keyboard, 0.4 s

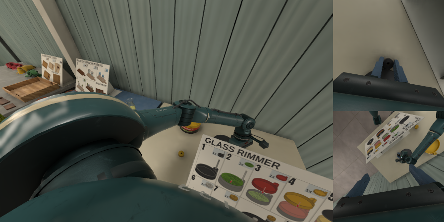R 381 75 160, 0 100 0, -65 0 76, 110. L 375 562 278, 12 95 -30, -92 -1 -40, 28. Base. Head 50 41. Camera 1417, 0 66 75, 100 0 0

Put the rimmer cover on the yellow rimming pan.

L> r10 e1 x28
